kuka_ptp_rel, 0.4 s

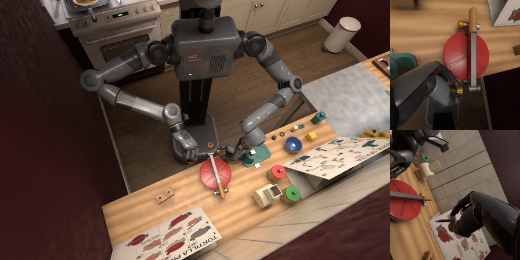R joints 37 81 -69 139 -16 -50 67, 515 -138 192, 60 -13 -79, 67 61 42, 5, tips 16 32 123, 25 63 125, 6 45 66, -13 42 59. L joints 30 52 -48 117 73 -70 98, 453 40 62, -47 -72 -51, -58 -18 79, 6, tips 16 -30 124, 25 -60 124, 6 -44 66, -13 -41 60. Torso joints 723. Base. Camera 805 -192 1070, -44 11 -89, 16 99 4

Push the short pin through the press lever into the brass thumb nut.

R: PTP_REL {A1 -1.35, A2 4.01, A3 4.05, A4 1.95, A5 18.58, A6 3.55, A7 12.79}
R: GRIP(0.0)
R: SET_thumb({thumb_x 0.9, thumb_y 0.1, thumb_z -0.2})
R: SET_index({index_x 0.0, index_y -0.3, index_z -1.0})
R: SET_middle({middle_x 0.0, middle_y 0.0, middle_z -0.9})
R: SET_ring({ring_x 0.0, ring_y 0.3, ring_z -1.0})
L: PTP_REL {A1 -0.03, A2 -0.06, A3 -0.08, A4 -0.10, A5 -0.09, A6 0.08, A7 -0.05}
L: GRIP(0.0)
SET_torso({t1 0.9})
